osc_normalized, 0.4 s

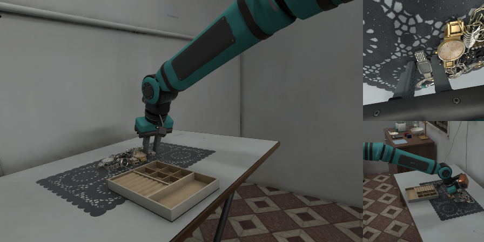R 612 -807 21, 18 -39 -90, 91 40 1, 25. Camera 600 -80 234, -13 -98 -17, -99 14 -5

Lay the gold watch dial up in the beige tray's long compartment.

[0.037, 0.078, 0.187, 0.094, -0.128, -0.044, 0.45]
